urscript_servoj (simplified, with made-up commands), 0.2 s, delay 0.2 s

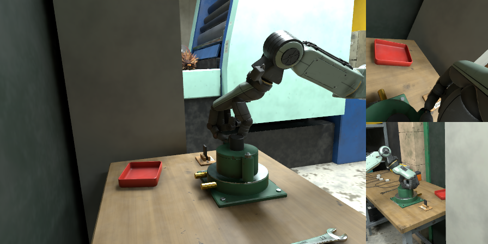R joints -12 22 91 -30 -89 59, 693 33 913, 8 6 -99, 62 -78 0, 0, tips 22 41 128, 25 68 130, 8 52 82, -14 48 73. Torso joints 693. Camera 896 643 1110, -14 -97 -21, -99 15 -5
servoj([-0.2020, 0.3771, 1.5887, -0.5244, -1.5606, 1.0321])
rq_move(255)
set_thumb([0.022, 0.041, 0.128])
set_index([0.025, 0.068, 0.130])
set_middle([0.008, 0.052, 0.082])
set_ring([-0.014, 0.048, 0.073])
set_torso([0.693])

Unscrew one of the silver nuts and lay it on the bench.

servoj([-0.0708, 0.3103, 1.6887, -0.1705, -1.3690, 0.4286])
set_thumb([0.023, 0.048, 0.125])
set_index([0.026, 0.061, 0.127])
set_middle([0.008, 0.052, 0.078])
set_ring([-0.014, 0.050, 0.069])
